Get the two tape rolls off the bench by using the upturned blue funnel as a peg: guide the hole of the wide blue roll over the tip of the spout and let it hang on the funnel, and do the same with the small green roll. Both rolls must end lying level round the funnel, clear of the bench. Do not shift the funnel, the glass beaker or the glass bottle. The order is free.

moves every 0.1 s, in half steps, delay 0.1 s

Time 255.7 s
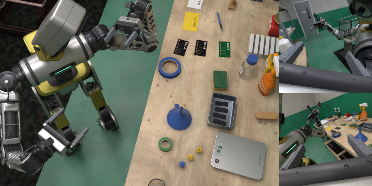C563 R434781370559511580579509440110e360829350 L468777451447508416425542551110e503845502

hold
L509500503502496501500
L526502509508488506500
L542502515513478509500
L551502516517472509493
L553504518520470511500
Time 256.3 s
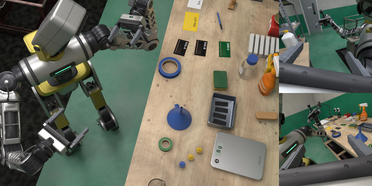C563 R434781370559511580579509440110e360829350 L476778453459513410416534543103e503843505

L554504520520470513494
L554506520519470513500
L553508518519468513495
L551508516520468511500
L549510517520468511494
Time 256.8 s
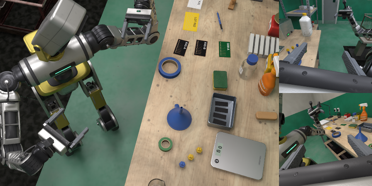C563 R434781370559511580579509440110e360829350 L490779458483526405404517522092e504837511

L547512519520468513500e497478526
L547514519520468513495e488478537
L545516518520470513500e480480544
L543518519520470513494e474480547
L543520519520468513500e471480548
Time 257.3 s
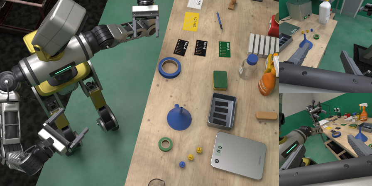C563 R434781369559511580579509440110e360829350 L501783463503541409400505499075e502833518

L541524519520468511495e467482545
L539528520518468511500e464482542
L539530520518468511494e462480542
L537532518520468513500e469478536
L534534517520470513494e480482525
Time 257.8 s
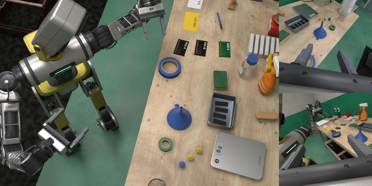C563 R434781370559511580579509440110e360829350 L513791469525560424406496467064e492826532

L532536518520470511500
L532538518520468511494
L530542516520468513500
L528544517520468513494
L526546517520468513500
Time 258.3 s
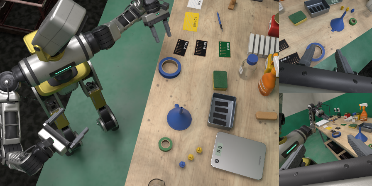C563 R434781370559511580579509440110e360829350 L521801473536575445420495441046e489823535

L524548518519468513496
L524550516518470511500
L523554514520470511500
L523566514517474509500e475494516
L527582513511484507500e458512519
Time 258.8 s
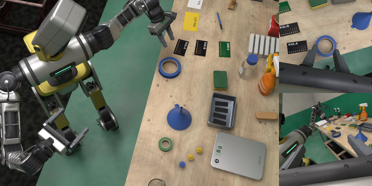C563 R434781369559511580579509440110e360829350 L528816477539587469439499421042e485821538

L526590511505492503500e451530512
L525590507e458552498
L519578501
L512564499
L506540498
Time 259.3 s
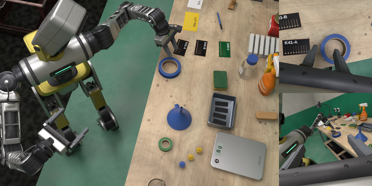C563 R434781370559511580579509440110e360829350 L533838479539588473442500418042e474830539

L504516499
hold
L500500500
hold
L500506500
L504514499e498514492
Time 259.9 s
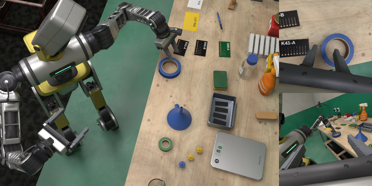C563 R434781369559511580579509440110e360829350 L534840478539588473442500418042e473831539

L508522498e498526486
L510530497e496526487
L510532497
L507530496
L505526496
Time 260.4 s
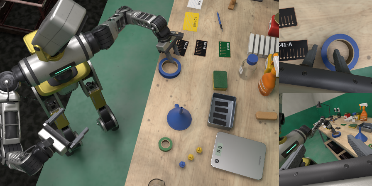C563 R434781370559511580579509440110e360829350 L536847478539588473442500419042e471836537

L504522499
L502514499
hold
hold
L500500500500500500460
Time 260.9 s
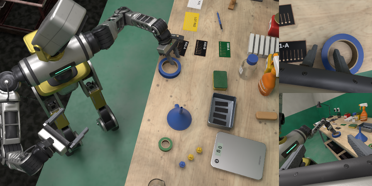C563 R434781369559511580579509440110e360829350 L537851477539588473442500418042e470837537

L500500500500500500460
L500500500500500500470
hold
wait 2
L501488496
L502472487
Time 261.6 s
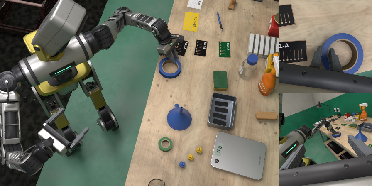C563 R434781370559511580579509440110e360829350 L537850477539588473442500418018e470837537

L504448465
L507432446500502500500
L510428428
L512432421498502501500
L511436417498504501500
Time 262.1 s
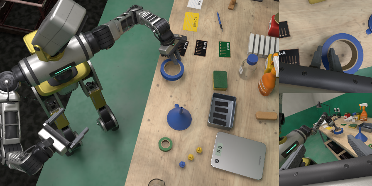C563 R434781370559511580579509440110e360829350 L538835464539588473441501419018e487829533

L510440416500504500500
L512444413500504500500
L513448409498504501500
L512452407498504501500
L513458404499504498500
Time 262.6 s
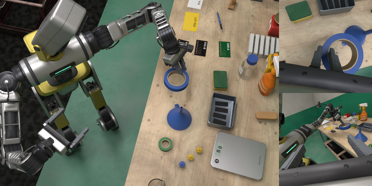C563 R434781370559511580579509440110e360829350 L542819439537588471438500421018e512805517

L513466402499506498500
L513474402
L513486409498504501500
L512498419e518460440
L509510439e512476455
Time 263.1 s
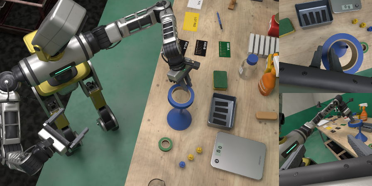C563 R434781369559511580579509440110e360829350 L545814416536588470436500423018e519788503

L506514457498502501500e504476472
L504506478498502499500
hold
hold
hold
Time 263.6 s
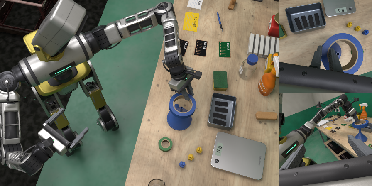C563 R434781369559511580579509440110e360829350 L546816408536588469435500424018e521783496

L500518500
L498536501
L499554502
L498562501
L498566501
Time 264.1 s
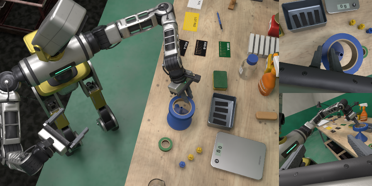C563 R434781370559511580579509440110e360829350 L546826409536588469435500424018e521786497

L498560501e499504504
L500552500e499498502
L500542500
L500532500
L498522501500500500510
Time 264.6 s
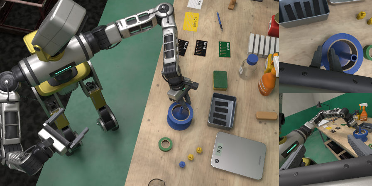C563 R434781369559511580579509440110e360829350 L546838409536588469435500424018e521787498

L498512501500500500503
hold
hold
hold
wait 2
L501474498
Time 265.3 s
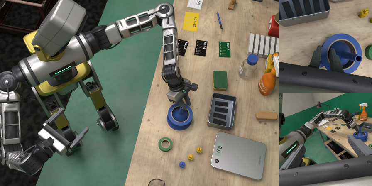C563 R434781370559511580579509440110e360829350 L546841409536588469435500424021e521788498

L503448495
L506424484500502500500
L509412474500502500503
L510410457500502500500
L511418445499504498513
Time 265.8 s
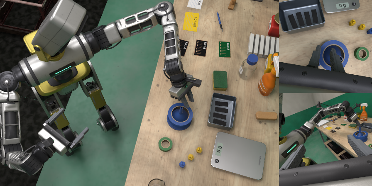C563 R434781370559511580579509440110e360829350 L547821403536588469434500425024e521779492

L506432429e497454432
L498450421498504499512
L485480421
L475502428498504499516
L458528435499504498500
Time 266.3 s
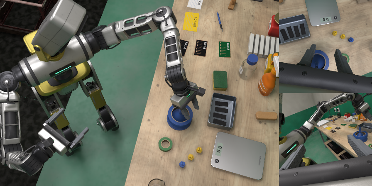C563 R434781369559511580579509440110e360829350 L545812384536587467432500427065e519769474

L445546441498504499516
L436562452498504499500e498506459
L435570465498506499504e500512465
L434576476e501514468
L436578481499504498500e499512469
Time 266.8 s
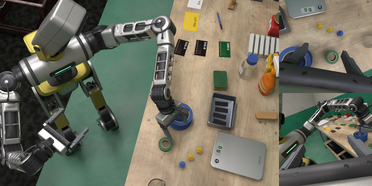C563 R434781370559511580579509440110e360829350 L529828372535586464429500430085e518770463

L446574487499504498500e500516471
L460566491
L478546496498502501500
L491526498
L498510499
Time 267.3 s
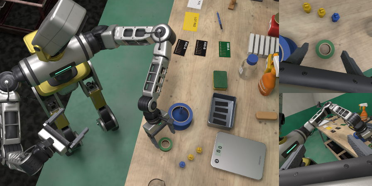C563 R434781369559511580579509440110e360829350 L520842370535586463428500431085e518773457

hold
hold
hold
L504512499
L505526496e497500488
L507538494e494498481
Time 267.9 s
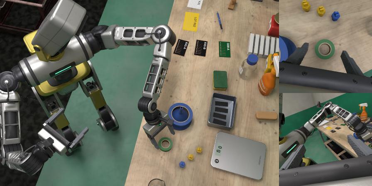C563 R434781370559511580579509440110e360829350 L521845370535586463427500431085e518774456

L506538492e494500481
L505534494e500512485
L505526494e501512489
L503514497
hold
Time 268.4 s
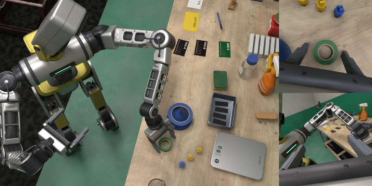C563 R434781369559511580579509440110e360829350 L522853368535586463428500431085e517775452

L498500501
L498500501500500500461
L500500500
hold
hold
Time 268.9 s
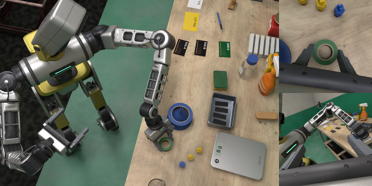C563 R434781369559511580579509440110e360829350 L522853368535586463428500431061e517775452

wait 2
L501476504
L504450507
L508428514
L514418525500498500500
L519414536500496500500e501476554
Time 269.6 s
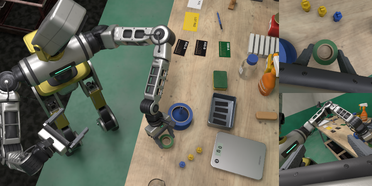C563 R434781369559511580579509440110e360829350 L523842370535586463428500431061e517770459

L523416543502494499500e502482558
L527422550502494501500
L532430559500494500500
L537442568500494500500
L540456572500494500500
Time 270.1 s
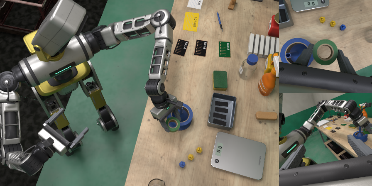C563 R434781369559511580579509440110e360829350 L529823382537586464431500428061e518767473

L537474568
L533492561502496499500
L525504543
L516506525
L506504513
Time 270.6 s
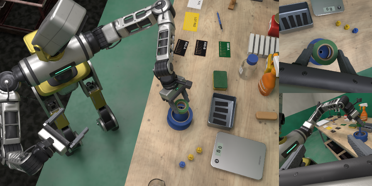C563 R434781370559511580579509440110e360829350 L538817399538586466433500426061e519772490

hold
hold
hold
L499520498e506512498
L499540498
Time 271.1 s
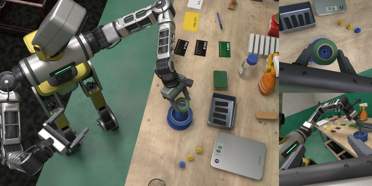C563 R434781370559511580579509440110e360829350 L539818400538586466433500425061e519773491

L500558500
L500562500
L500560500
L500550500
L498538501
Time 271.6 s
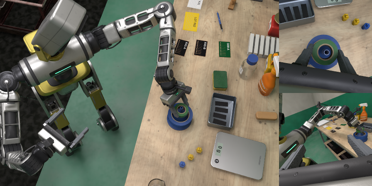C563 R434781369559511580579509440110e360829350 L539833400538586466433500425061e521777490

L498526501500500500516
L500514500
hold
hold
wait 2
L495474504
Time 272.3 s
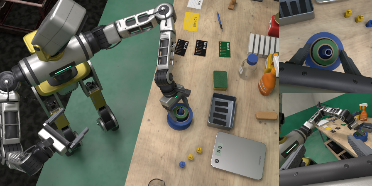C563 R434781369559511580579509440110e360829350 L539837400538586466433500425077e521778489

L487448512500500500506
L473428523e494500529
L464422534500500500513
L459424537
L459430537500500500504
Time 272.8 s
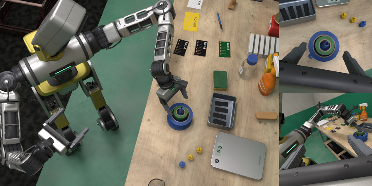C563 R434781369559511580579509440110e360829350 L533822405538586466433500426096e519778496

L465440531
L474454524
L485474513
hold
hold
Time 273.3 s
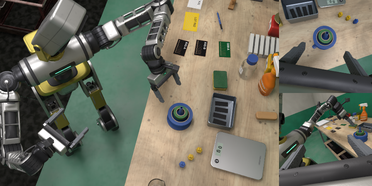C563 R434781370559511580579509440110e360829350 L525810411538586466433500426100e518777500

hold
hold
hold
hold
hold
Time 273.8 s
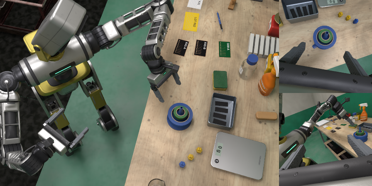C563 R434781370559511580579509440110e360829350 L526810411538586466433500425100e518777499

hold
hold
hold
hold
hold
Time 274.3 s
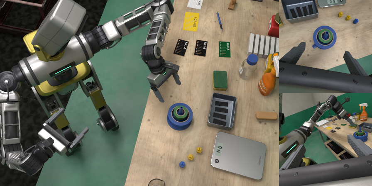C563 R434781370559511580579509440110e360829350 L526810411538586466433500425100e518777499

done
